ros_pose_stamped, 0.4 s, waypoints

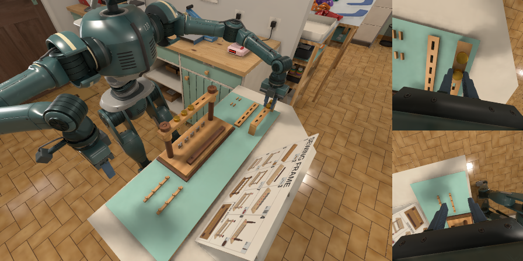R 373 -370 242, 0 0 -100, -100 0 0, 48. L 577 344 100, 1 1 -100, 100 0 1, 23. Base. Camera 762 -433 712, -43 52 -74, 78 62 -2
right_pose: {position: {x: 0.3726, y: -0.3704, z: 0.2422}, orientation: {x: -0.706, y: 0.708, z: -0.001, w: 0.000}}
right_gripper: {position: 0.0482}
left_pose: {position: {x: 0.5766, y: 0.3442, z: 0.0998}, orientation: {x: -0.708, y: -0.707, z: -0.005, w: 0.000}}
left_gripper: {position: 0.0226}
base: {forward: 0.0000, left: 0.0000, turn_left: 0.000}

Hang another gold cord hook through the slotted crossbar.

left_pose: {position: {x: 0.5728, y: 0.3397, z: 0.1753}, orientation: {x: -0.708, y: -0.707, z: -0.005, w: 0.000}}
left_gripper: {position: 0.0000}
